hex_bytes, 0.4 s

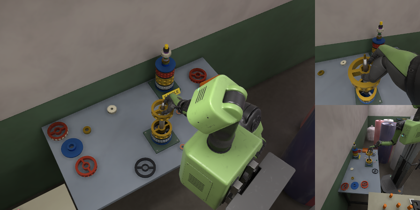R 53 1310 919, -55 84 3, 3 -1 100, 18, tips 16 24 124, 16 70 125, 7 45 63, -11 43 56. Base. Camera 1590, 1 81 58, 100 -2 0

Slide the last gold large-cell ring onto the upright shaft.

7FC7FC804800800800F67800800800800800800800800800800800800800800800
